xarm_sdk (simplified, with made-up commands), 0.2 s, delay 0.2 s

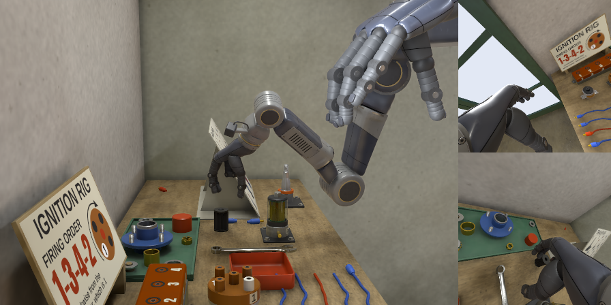R 456 -291 151, -1 0 -100, 60 -80 0, 64, tips 15 7 124, 24 86 125, 7 87 125, -10 40 67, -21 39 60. L 427 411 411, 0 0 -100, -100 0 0, 96, tips 15 12 123, 21 -106 124, 4 -106 125, -13 -107 122, -28 -104 102. Base. Camera 702 902 461, -20 -96 -17, -98 21 0
right.set_servo_cartesian([455.6, -290.5, 151.4, -179.9, 0.4, 36.6])
right.set_gripper_position(565)
right.move_thumb(14.9, 7.3, 124.4)
right.move_index(23.6, 85.6, 125.3)
right.move_middle(6.6, 86.6, 125.0)
right.move_ring(-9.9, 40.1, 66.6)
right.move_little(-21.3, 39.0, 60.0)
left.set_servo_cartesian([426.6, 411.4, 410.5, 179.8, -0.1, -90.0])
left.set_gripper_position(850)
left.move_thumb(15.0, 12.0, 123.1)
left.move_index(21.1, -105.7, 124.2)
left.move_middle(4.0, -106.2, 125.3)
left.move_ring(-12.5, -106.9, 121.5)
left.move_little(-28.1, -104.4, 102.2)
base.move(0.0, 0.0, 0.0)

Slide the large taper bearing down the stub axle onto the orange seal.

right.set_servo_cartesian([529.3, -226.5, 116.7, -180.0, 0.0, 39.1])
right.set_gripper_position(566)
right.move_thumb(15.0, 6.8, 124.6)
right.move_index(23.7, 86.1, 125.4)
right.move_middle(6.6, 86.9, 125.0)
right.move_ring(-9.9, 40.3, 66.9)
right.move_little(-21.0, 39.0, 60.2)
left.set_servo_cartesian([426.7, 411.6, 410.4, 179.9, -0.1, -90.0])
